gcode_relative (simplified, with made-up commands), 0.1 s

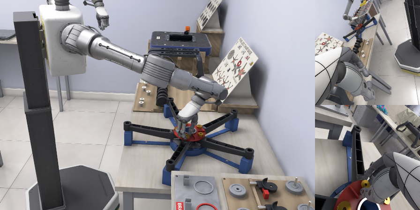R 479 -496 872, 0 -1 -100, -97 -24 0, 15, tips 16 36 133, 26 68 135, 7 66 134, -11 47 60. L 365 578 1093, 0 0 -100, -17 99 0, 4, tips 17 -36 122, 19 -66 124, 7 -47 80, -11 -43 71. Base. Camera -117 -1516 1620, 36 81 -46, 92 -38 4

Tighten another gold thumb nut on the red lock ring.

T1 G91 G1 X0.0 Y0.0 Z0.0 A0.0 B0.0 C0.0 S0.0
T2 G91 G1 X0.0 Y0.0 Z0.0 A0.0 B0.0 C0.0 S3.6
